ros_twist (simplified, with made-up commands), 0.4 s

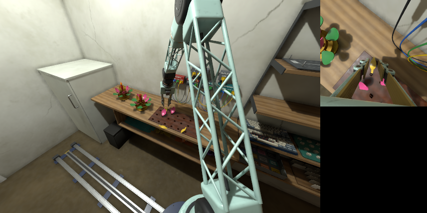R 850 -163 75, 21 -6 -98, -29 -96 -1, 36. Base. Head -20 37. Camera 62 181 682, 75 -27 -60, -34 -94 0

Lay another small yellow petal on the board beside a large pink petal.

twist: {linear: {x: 0.000, y: -0.001, z: -0.009}, angular: {x: -0.01, y: -0.01, z: 0.02}}
gripper: {position: 0.036}
cmd_vel: {linear: {x: 0.000, y: 0.000}, angular: {z: 0.000}}
head: {pan: 0.00, tilt: 0.00}
